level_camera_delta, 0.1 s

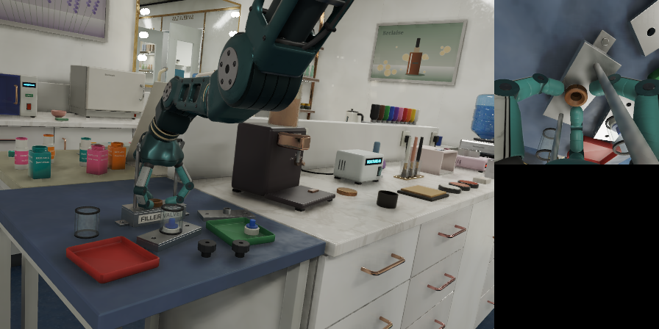R -164 251 795, 0 100 1, 70 0 -71, 37, tips 0 -27 136, 23 13 136, -23 13 136. Camera 1160, 2 18 98, 99 -11 0

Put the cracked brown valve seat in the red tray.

R500501500500500500491t500505500i496498500m504498500
